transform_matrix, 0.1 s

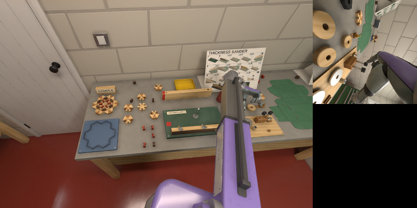R 716 -191 116, -72 -45 -53, 53 -85 0, 65, tips 15 -10 122, 16 103 119, 6 37 87, -9 32 78, -18 32 71. Base. Camera 28 193 829, 57 20 -80, 33 -94 0
matrix: 0.448 0.529 -0.721 0.716 0.278 -0.849 -0.450 -0.191 -0.850 0.001 -0.527 0.116; gripper: 0.065; thumb: 0.015 -0.010 0.122; index: 0.016 0.103 0.119; middle: 0.006 0.037 0.087; ring: -0.009 0.032 0.078; little: -0.018 0.032 0.071
base: 0.000 0.000 0.000

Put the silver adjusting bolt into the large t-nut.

matrix: 0.448 0.529 -0.721 0.716 0.278 -0.848 -0.450 -0.191 -0.850 0.001 -0.527 0.115; thumb: 0.014 -0.010 0.122; middle: 0.007 0.036 0.087; ring: -0.009 0.031 0.077
base: 0.007 -0.015 0.000
